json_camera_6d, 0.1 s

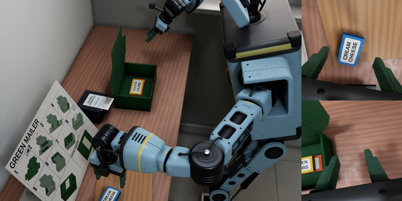R -8 -310 1788, -59 56 58, 11 -65 75, 44. L -137 270 1253, -1 74 68, 93 26 -26, 80. Base. Camera 1982, 2 -74 -67
{"right": {"position": [-0.008, -0.310, 1.788], "rotation": [-0.799, -0.506, -0.323, 0.110, -0.652, 0.750], "gripper": 0.044}, "left": {"position": [-0.137, 0.270, 1.253], "rotation": [0.367, -0.626, 0.688, 0.930, 0.257, -0.262], "gripper": 0.080}, "base": [0.000, 0.000, 0.000]}

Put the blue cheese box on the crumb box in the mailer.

{"right": {"position": [-0.009, -0.310, 1.788], "rotation": [-0.800, -0.506, -0.323, 0.110, -0.652, 0.750], "gripper": 0.044}, "left": {"position": [-0.143, 0.306, 1.254], "rotation": [0.377, -0.617, 0.691, 0.926, 0.268, -0.266], "gripper": 0.080}, "base": [0.000, 0.000, 0.000]}
